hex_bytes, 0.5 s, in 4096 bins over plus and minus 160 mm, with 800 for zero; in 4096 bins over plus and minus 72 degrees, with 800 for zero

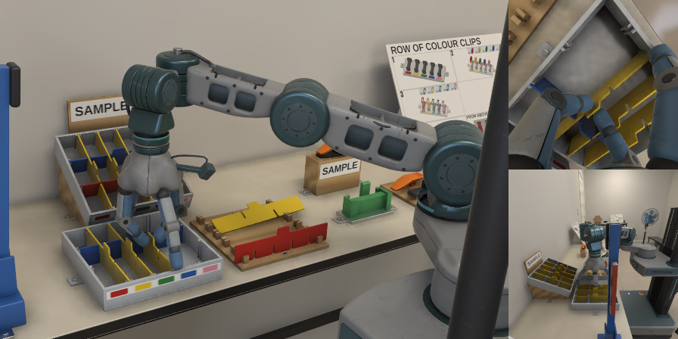R -151 581 1073, -1 100 -1, -85 -1 -53, 8, tips 0 -13 156, 99 0 155, 0 13 157, -100 0 154. Camera 636, 2 39 92, 100 -5 0

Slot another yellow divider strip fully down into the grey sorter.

7FC7FB6B581080780EEBA80081280689A800797800800800756800783
